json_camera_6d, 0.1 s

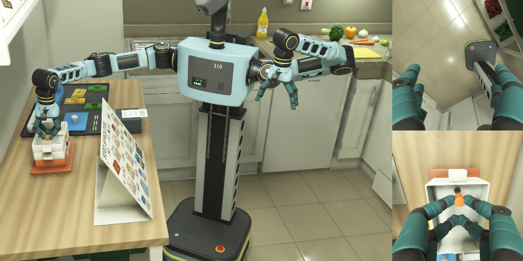R -554 13 1525, -12 87 47, -98 -2 -21, 9, tips 19 -10 130, 19 16 130, -19 6 130, -19 -4 130. L 289 -109 1451, -4 87 49, -89 -25 38, 112, tips 19 66 131, 19 -66 131, -19 -66 131, -19 66 131. Base. Camera 927, 4 -87 -49
{"right": {"position": [-0.554, 0.013, 1.525], "rotation": [0.176, 0.486, -0.856, -0.977, -0.018, -0.211], "gripper": 0.009, "thumb": [0.019, -0.010, 0.130], "index": [0.019, 0.016, 0.130], "middle": [-0.019, 0.006, 0.130], "ring": [-0.019, -0.004, 0.130]}, "left": {"position": [0.289, -0.109, 1.451], "rotation": [-0.453, 0.423, -0.785, -0.891, -0.254, 0.377], "gripper": 0.112, "thumb": [0.019, 0.066, 0.131], "index": [0.019, -0.066, 0.131], "middle": [-0.019, -0.066, 0.131], "ring": [-0.019, 0.066, 0.131]}, "base": [0.000, 0.000, 0.000]}

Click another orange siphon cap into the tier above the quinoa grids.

{"right": {"position": [-0.554, 0.016, 1.527], "rotation": [0.175, 0.486, -0.856, -0.977, -0.019, -0.210], "gripper": 0.000, "thumb": [0.019, 0.003, 0.124], "index": [0.019, -0.008, 0.118], "middle": [-0.019, -0.016, 0.117], "ring": [-0.019, 0.018, 0.117]}, "left": {"position": [0.289, -0.109, 1.451], "rotation": [-0.453, 0.423, -0.785, -0.891, -0.254, 0.377], "gripper": 0.112, "thumb": [0.019, 0.066, 0.131], "index": [0.019, -0.066, 0.131], "middle": [-0.019, -0.066, 0.131], "ring": [-0.019, 0.066, 0.131]}, "base": [0.000, 0.000, 0.000]}
